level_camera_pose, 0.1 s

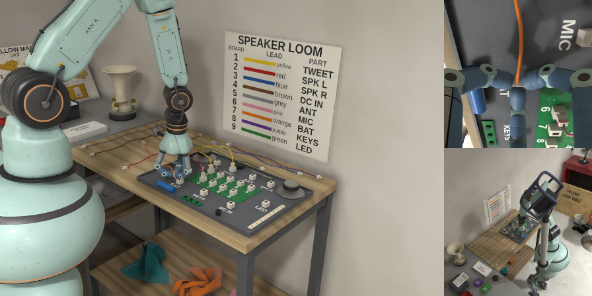R -129 579 1140, -6 100 5, 95 4 31, 8, tips 0 -13 132, 11 7 131, -8 5 131. Base. Camera 603, 1 39 92, 100 -2 0
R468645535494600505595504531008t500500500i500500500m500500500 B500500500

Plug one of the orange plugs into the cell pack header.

R469645534494600505595504531000t500505497i494493496m504496496
